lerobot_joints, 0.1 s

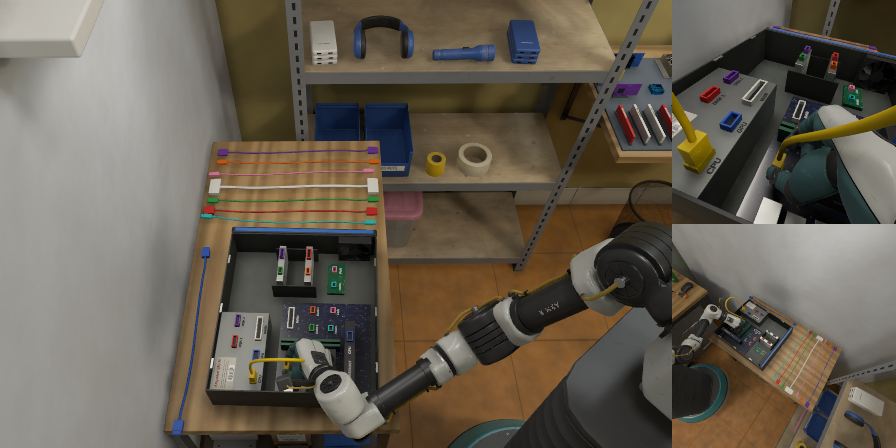R joints 11 21 64 -31 -81 139, 396 -558 41, 34 -38 -86, -63 -77 10, 4, tips 19 34 123, 16 62 125, 7 45 63, -10 43 56, -22 42 51. Torso joints 446. Base. Camera 614 -118 1215, -37 -46 -81, -78 62 0
{"j1.pos": 11.0, "j2.pos": 20.9, "j3.pos": 64.3, "j4.pos": -30.9, "j5.pos": -80.9, "j6.pos": 139.4, "grip.pos": 4, "thumb_x.pos": 19.4, "thumb_y.pos": 34.3, "thumb_z.pos": 123.1, "index_x.pos": 16.4, "index_y.pos": 61.9, "index_z.pos": 125.2, "middle_x.pos": 6.7, "middle_y.pos": 44.9, "middle_z.pos": 62.9, "ring_x.pos": -10.5, "ring_y.pos": 43.1, "ring_z.pos": 56.1, "little_x.pos": -22.0, "little_y.pos": 41.6, "little_z.pos": 51.2, "t1.pos": 445.6, "forward.pos": 0.0, "left.pos": 0.0, "turn_left.pos": 0.0}

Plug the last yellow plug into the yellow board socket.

{"j1.pos": 11.7, "j2.pos": 20.2, "j3.pos": 60.5, "j4.pos": -30.8, "j5.pos": -78.9, "j6.pos": 140.7, "grip.pos": 0, "thumb_x.pos": 20.8, "thumb_y.pos": 71.4, "thumb_z.pos": 104.0, "index_x.pos": 23.4, "index_y.pos": 22.9, "index_z.pos": 102.3, "middle_x.pos": 6.6, "middle_y.pos": 44.9, "middle_z.pos": 62.8, "ring_x.pos": -10.8, "ring_y.pos": 42.6, "ring_z.pos": 55.5, "little_x.pos": -21.3, "little_y.pos": 40.8, "little_z.pos": 51.4, "t1.pos": 445.1, "forward.pos": 0.0, "left.pos": 0.0, "turn_left.pos": 0.0}
